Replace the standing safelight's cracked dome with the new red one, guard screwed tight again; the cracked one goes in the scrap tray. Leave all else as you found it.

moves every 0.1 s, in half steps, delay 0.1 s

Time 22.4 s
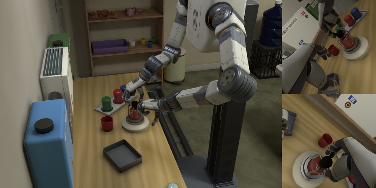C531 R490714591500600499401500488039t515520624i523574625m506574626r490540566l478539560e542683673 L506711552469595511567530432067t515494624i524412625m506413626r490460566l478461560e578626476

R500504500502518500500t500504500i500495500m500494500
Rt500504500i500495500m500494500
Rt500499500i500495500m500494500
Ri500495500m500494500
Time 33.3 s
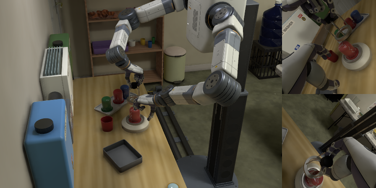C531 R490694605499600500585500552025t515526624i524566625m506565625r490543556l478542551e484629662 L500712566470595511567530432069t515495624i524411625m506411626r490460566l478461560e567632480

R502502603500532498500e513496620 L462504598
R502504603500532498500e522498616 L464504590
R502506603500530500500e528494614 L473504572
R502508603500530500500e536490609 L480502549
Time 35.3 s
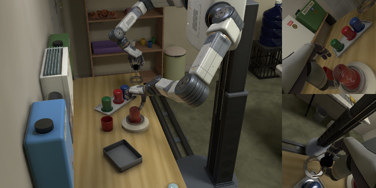C531 R491702673500600500599500486025t515526624i524566625m506565625r490543556l478542551e511621730 L490715591470595511567529431069t515495624i524411625m506411626r490460566l478461560e545643496

L498552500e508528516
L500548500e511528515
L502540500t500494500i500506500m500505500e511526513
L502522500500496502500e508518510
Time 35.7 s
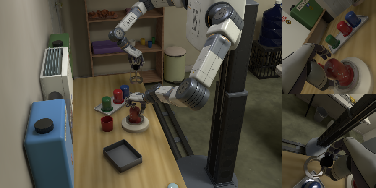C531 R491702672500600500599500486025t515526624i524566625m506565625r490543556l478542551e511621730 L490725591470595511567529431069t515495624i524411625m506411626r490460566l478461560e547649499

L500508500500494500500t500494500i500505500m500505500e505510505
L500500500500496500500t500495500i500505500m500505500
L500500500t500501500i500505500m500505500
Lt500501500i500505500m500505500
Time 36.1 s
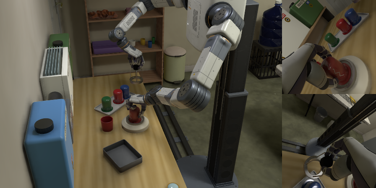C531 R491702672500600500599500486025t515526624i524566625m506565625r490543556l478542551e511621730 L490728591469595510568529433056t515489624i524419625m506418626r490460566l478461560e548651500

Li499500500m500505500
Li500499500m500505500
Lt500498500i500501500m500501499
Lt500490500i500505500m500503499r500500499l501500499
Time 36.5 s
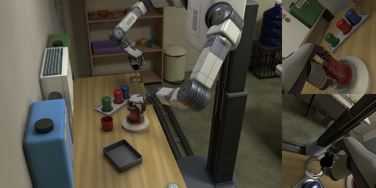C531 R491702673500600500599500486025t515526624i524566625m506565625r490543556l478542551e511621730 L490727591469595510568529433055t515491624i524420625m506422626r490460566l478461560e548651500

L500496500t501483499i499508499m500505498r500500497l501500497
L500480500t501481498i499509499m500508498
L500460500r500500497l501500497
L500440500t501481498i499509499m500509498r500500497l501500497
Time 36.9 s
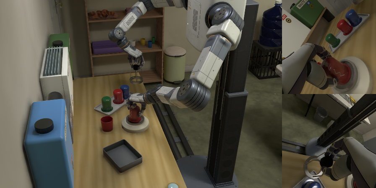C531 R491702672500600500599500486025t515526624i524566625m506565625r490543556l478542551e511621730 L490725591469595510568529433050t515488624i523423625m506423625r490460563l479461557e548650500

L500426500t501482498e480454479
L500432500r500500497l500500498
L500448500r500499497l500500498
L502472500
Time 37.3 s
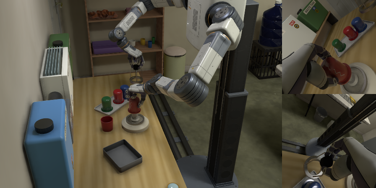C531 R491702673500600500599500486025t515526624i524566625m506565625r490543556l478542551e511621730 L490711591469595510568529433050t515488624i523423625m506423625r490460560l479461554e545642496

Ri499495499 L500490500t500482498r500499498l500499498
hold
L500500500
Li500509499r500499499l500499499
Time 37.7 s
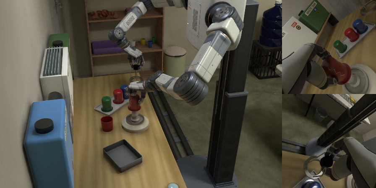C531 R491702672500600500599500486025t515526624i523567625m506565625r490543556l478542551e511621730 L490709591469595510568529433050t515488624i523423625m506423625r490459557l479460552e544640495

L498500489500498500500
L494500472500494500500
L488500448500488500500r499499499l500499500
R500498500 L484500422500484498500e535478465
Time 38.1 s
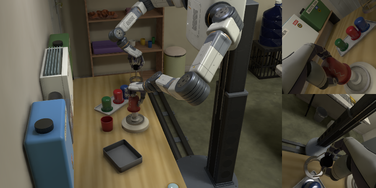C531 R491702673500600500599500486025t515526624i523567625m506565625r490543556l478542551e511621730 L489709587469595509570529435050t515488625i524423625m506423625r490458556l478459551e545640494

L480498403500480498500e540470460
L478498394500478498500e546470462
L476500392500476498500e547472466
L476500392500476498500e544472469
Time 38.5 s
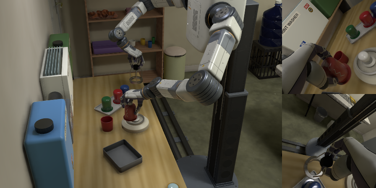C531 R491702673500600500599500486025t515526624i523567625m506565625r490543556l478542551e511621730 L485709566470595505580528446050t515488625i524423625m506423625r489458556l478458551e554635486

L475500389498476500500e541474473
L475500389498476500500e536474478
L476504392500476498500
L476512392500476498500
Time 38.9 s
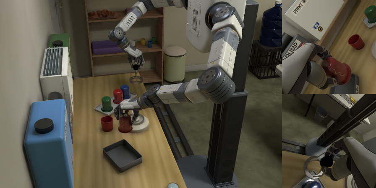C531 R491702673500600500599500486025t515526624i523567625m506565625r490543556l478542551e511621730 L479709543470595499588527461050t515488625i524423625m506423625r489458556l478458551e563629480

L481538409500480500500
L488572440498486500500
L493594468
L496594489500498500500e495562530
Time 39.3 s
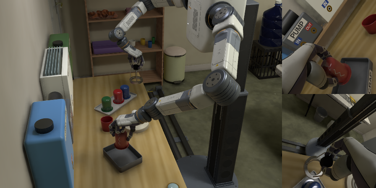C531 R491702673500600500599500486025t515526624i523567625m506565625r490543556l478542551e511621730 L476719527472596495592526472050t515488625i524423625m506423625r489458556l478458551e567631480

L500580498e497556528
L501556502e499542522
L502532500
Lt502482498m500508499r500499500
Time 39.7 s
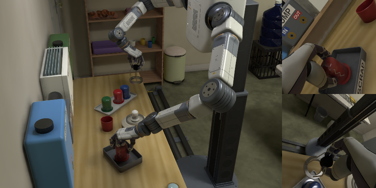C531 R491702673500600500599500486025t515526624i523567625m506565625r490543556l478542551e511621730 L476734526472596495593526473050t515488625i524423625m506423625r489458556l478458551e566642485

L500502500
hold
hold
L500500500500496500500t501486498i499507499m500506499
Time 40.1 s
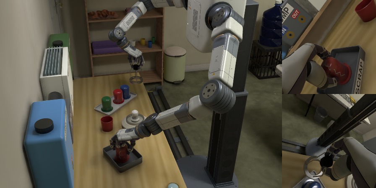C531 R491702673500600500599500486025t515526624i523567625m506565625r490543556l478542551e511621730 L476735526471596495593526473050t515488625i524423625m506423625r490457556l478458551e566644486

L500500500500494500500t500495500i500502500m500502500
Lt500501500i500499500m500499500
L500498500t500503500i500497500m500497500
L500482500t500504500i500495500m500495500
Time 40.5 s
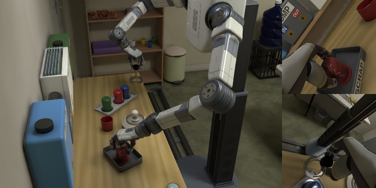C531 R491702673500600500599500486025t515526624i523567625m506565625r490543556l478542551e511621730 L476735526472596494593526475053t515490625i524422626m506422626r490457556l478458551e566644486

L500462500t500509500i500488500m500488500r500502503l501502502
L500434500t500505500i500491500m500491500r500501503l500501503
L499414504r500502506l501502506
L498406524500504500500t500499500r500500504
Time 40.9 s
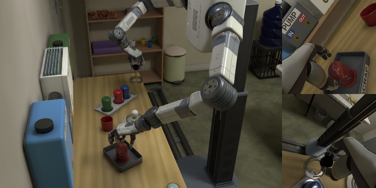C531 R491702673500600500599500486025t515526624i523567625m506565625r490543556l478542551e511621730 L476725526471596494593526475070t515497625i524411626m506411626r490458559l478460554e567639483

L496418552500510500500l500500503e481452485
L494446579500516502500r500500502l500500502e467476500
L489472600501520502500r500500502
L489492608501522502500r500500502
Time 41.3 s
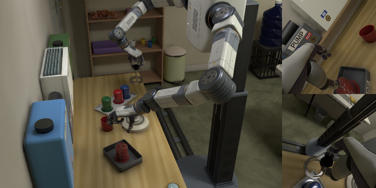C531 R491702673500600500599500486025t515526624i523567625m506565625r490543556l478542551e511621730 L475711539470595497591527467070t515496625i524411626m506411626r490459563l478461558e563630480

L488498610500524502500r500500502l501500501
L490500611500524502500e442522536
L490500611501522502500r500501501e439520541
L489500608501520502500r500501501e440518543
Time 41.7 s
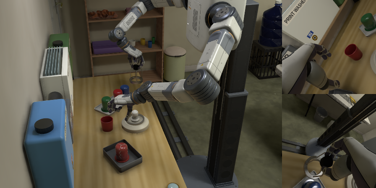C531 R491702673500600500599500486025t515526624i523567625m506565625r490543556l478542551e511621730 L472710562468595502583529453070t515496625i524411626m506411626r490459565l479461559e552634487

L490500611501522502500e439520549
L490500611500522502500e440518554
L490500611500522502500e441514558
L489498608501522502500e442512562
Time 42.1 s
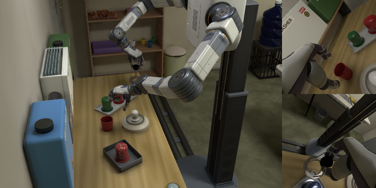C531 R491702673500600500599500486025t515526624i523567625m506565625r490543556l478542551e511621730 L470710585468594507575530440070t515496625i524411626m506411626r490460566l479461559e539638497

L489500606501522502500e443508565
L489500608501522502500e444506571
L490502611501522502500
L490506611500522502500
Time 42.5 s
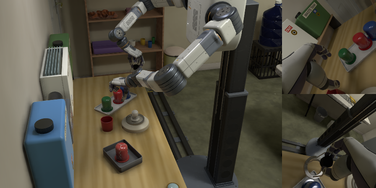C531 R491702673500600500599500486025t515526624i523567625m506565625r490543556l478542551e511621730 L468710608468594513564531430070t515496625i524411626m506411626r490460566l479461559e527640511

L489512608500522502500
L489518606501522504500
L490526604501522502500e470510593
L491530599501520502500e473508596
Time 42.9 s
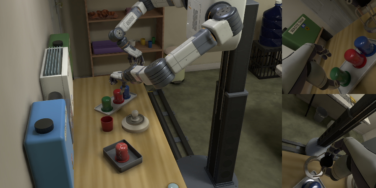C531 R491702673500600500599500486025t515526624i523567625m506565625r490543556l478542551e511621730 L465713631469593518551532420070t515496625i524411626m506411626r490460566l479461559e518642529

L489530590501518502500
L495526571500514502500
L497516549500510502500
L499506522
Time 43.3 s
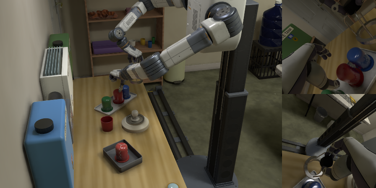C531 R491702673500600500599500486025t515526624i523567625m506565625r490543556l478542551e511621730 L464719649470593522541533415070t515496625i524411626m506411626r490460566l479461559e514643548

L501502506
hold
hold
hold
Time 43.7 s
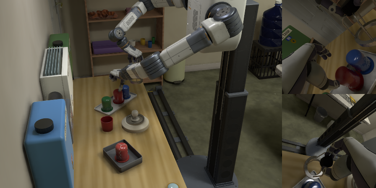C531 R491702672500600500599500486025t515526624i523567625m506565625r490543556l478542551e511621730 L464720650470593522539533414070t515496625i524411626m506411626r490460566l479461559e514644551

L500518500e514522503
L500536498e527540508
L502552499502500499500e533548516
L500558498e533546524
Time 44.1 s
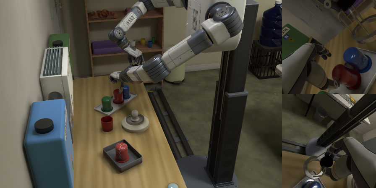C531 R491702673500600500599500486025t515526624i523567625m506565625r490543556l478542551e511621730 L464724650470593522539533414070t515496625i524411626m506411626r490460566l479461559e516648552

L500554500
L500544500t500496500i499505500m500505500
L500524500500496502500
L500508498500494502500m500505500
